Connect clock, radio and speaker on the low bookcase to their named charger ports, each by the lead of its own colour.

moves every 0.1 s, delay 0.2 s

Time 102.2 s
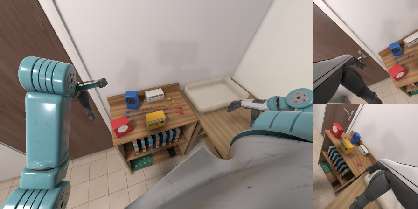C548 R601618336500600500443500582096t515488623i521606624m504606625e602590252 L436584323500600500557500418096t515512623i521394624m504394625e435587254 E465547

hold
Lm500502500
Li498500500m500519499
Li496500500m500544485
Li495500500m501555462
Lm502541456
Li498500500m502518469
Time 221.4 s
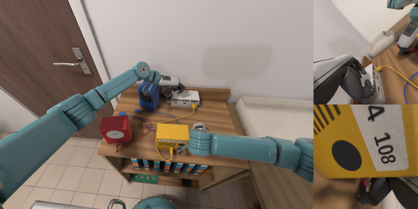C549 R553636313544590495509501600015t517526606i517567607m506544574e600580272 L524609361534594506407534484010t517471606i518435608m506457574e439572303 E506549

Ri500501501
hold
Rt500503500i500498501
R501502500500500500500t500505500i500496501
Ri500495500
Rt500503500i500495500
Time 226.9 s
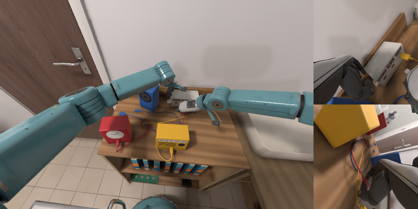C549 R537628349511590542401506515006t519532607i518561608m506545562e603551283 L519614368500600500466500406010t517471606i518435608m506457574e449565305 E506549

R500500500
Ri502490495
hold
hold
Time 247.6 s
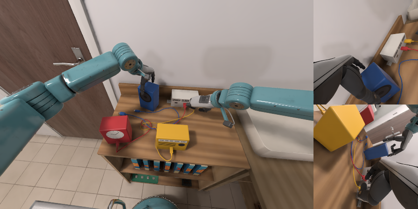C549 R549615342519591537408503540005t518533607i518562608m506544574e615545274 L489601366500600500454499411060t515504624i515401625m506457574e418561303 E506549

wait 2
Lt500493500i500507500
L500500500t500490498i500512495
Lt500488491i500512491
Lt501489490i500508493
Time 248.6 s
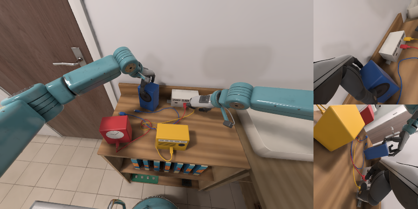C549 R549614342519591537408503540005t518533607i518562608m506544574e615545274 L489602366500600500454500411042t516491620i515412621m506457574e418562303 E506549

Lt504459492i504538487m500500497
Lt505459490m500500497
Lm500500497
Lm500500497
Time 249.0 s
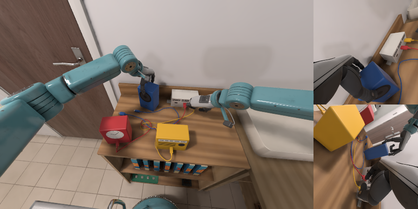C549 R549614342519591537408503540005t518533607i518562608m506544574e615545274 L489601366500600500453499411041t515492624i514415622m506457569e418562304 E506549

hold
Lm500500497
hold
hold
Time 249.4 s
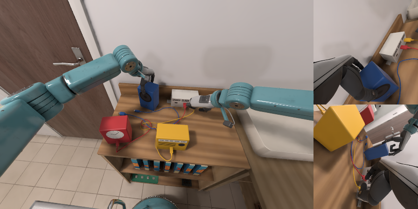C549 R549614342519591537408503540005t518533607i518562608m506544574e615545274 L489601366500600499453499412041t516492624i513415622m506457566e418562303 E506549

Lm500499498
hold
hold
Lt501460490m500499499
hold
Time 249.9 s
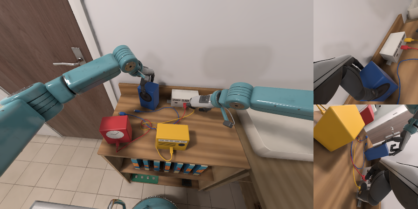C549 R549614342519591537408503540005t518533607i518562608m506544574e615545274 L489601367500600500454500411041t517491624i513414622m506456563e418562303 E506549

hold
hold
hold
hold
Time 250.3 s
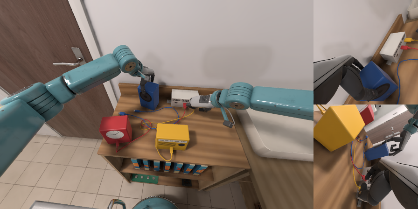C549 R549614342519591537408503540005t518533607i518562608m506544574e615545274 L489601367500600500454500411042t515491623i513414622m506455562e418562303 E506549

L500500499
L500497499
L500494499
L500490500t501460490
L500487500
L501488500
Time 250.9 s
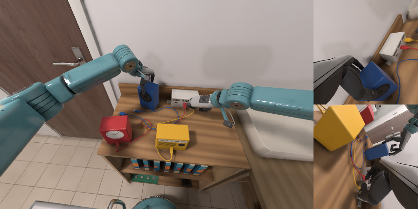C549 R549614342519591537408503540005t518533607i518562608m506544574e615545273 L489600366500600499454499411042t515492624i513414622m506455562e418561303 E506549

L502490501500498500500
L504493502500495500500
L507496503500491500500
L509497504500488500500
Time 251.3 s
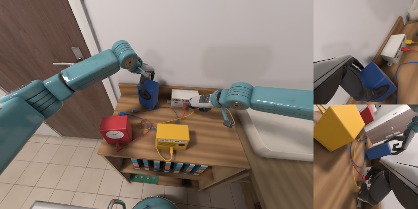C549 R549614342519591537408503540005t518533607i518562608m506544574e615545273 L490596366500600499455499411042t514492624i513414622m506455562e420560304 E506549

L510497504501487500500
L509498504501487500500
L509498504500487500500
L509497504500488500500
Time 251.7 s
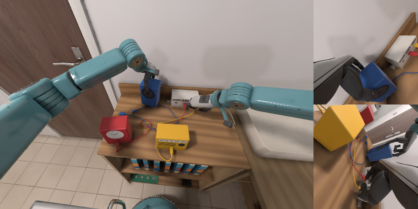C549 R549614342519591537408503540005t518533607i518562608m506544574e615545273 L493596368500600499472499404042t514492624i513414622m506455562e426560306 E506549

L508497503501491501500
L505499502501493501500
L502502501500496500500
L501505500
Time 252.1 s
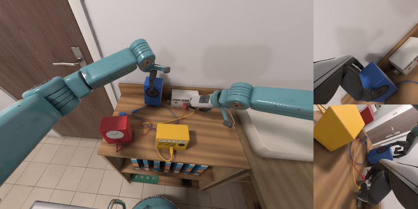C549 R549614342519591537408503540005t518533607i518562608m506544574e615545274 L497596370500600500487500401042t514492624i513414622m506455562e432559307 E506549

L500507500
L500507499
L500505499
L500505499
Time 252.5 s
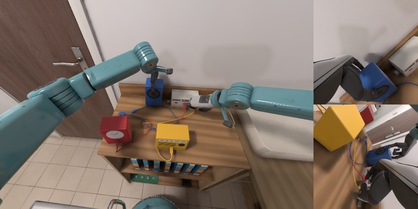C549 R549614342519591537408503540005t518533607i518562608m506544574e615545274 L497600370500600499489499401042t514492624i513414622m506455562e433561306 E506549

L500505499500500500500
L501504499
hold
hold
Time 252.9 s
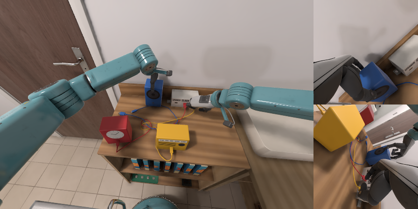C549 R549614342519591537408503540005t518533607i518562608m506544574e615545274 L497600370500600500490500401042t512492623i513415621m506455562e433561307 E506549

L501506499t502479497i504520497
Lt501500500i500500501
Lt502501501i500499502
Lt502502501i499500503
Lt502502501i500500503
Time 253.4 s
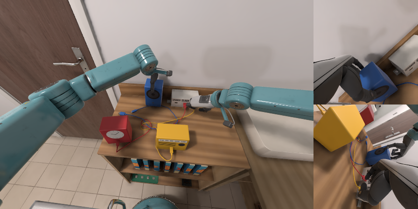C549 R549614342519591537408503540005t518533607i518562608m506544574e615545274 L497600371500600500490500401045t511493623i513411622m506455562e433561306 E506549

Lt499503500
Lt500509501i502495502m500501504
Lt501508500i503494501m500502507
Lt502506500i504495501m500501508
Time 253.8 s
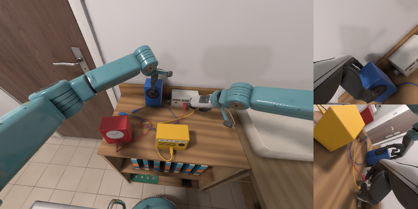C549 R549614342519591537408503540005t518533607i518562608m506544574e615545274 L497601370500600500490500401052t512497624i512405625m506455563e433562306 E506549

Lt502503500i504499501m500500507
Lm500500505
Li502505502
L500499499i501506502
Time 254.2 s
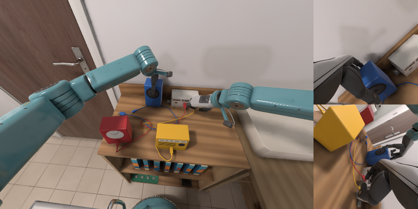C549 R549614342519591537408503540005t518533607i518562608m506544574e615545274 L497601370500600500490500401063t515504625i516396625m506456573e433562306 E506549

L500492499i501507502
L501485498
L501478499i500505500e500486503
L500480500
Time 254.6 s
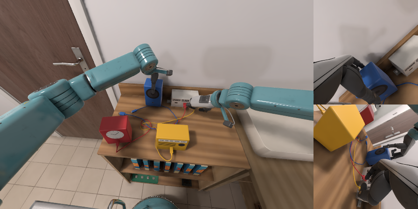C549 R549614342519591537408503540005t518533607i518562608m506544574e615545274 L497598370500600500490500401060t515504625i517402626m506457574e433560307 E506549

hold
Li498497499
hold
Li499497500
